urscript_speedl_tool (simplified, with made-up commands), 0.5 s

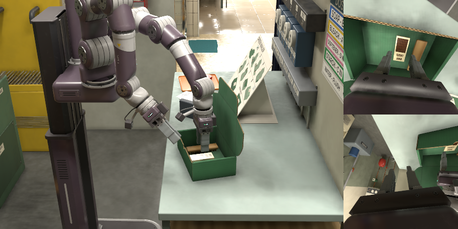R -11 717 1283, 66 70 -27, 7 31 95, 33. L 87 843 1451, 0 100 1, -20 -1 98, 48. Base. Camera 909, -1 44 90, 100 3 0

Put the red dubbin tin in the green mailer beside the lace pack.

right: speedl(in_tool([0.000, 0.000, 0.000, 0.00, 0.00, 0.00]), a=5)
right: rq_move(166)
left: speedl(in_tool([-0.006, 0.166, -0.108, 0.00, 0.00, -0.01]), a=5)
left: rq_move(125)
set_base([0.000, 0.000, 0.000])
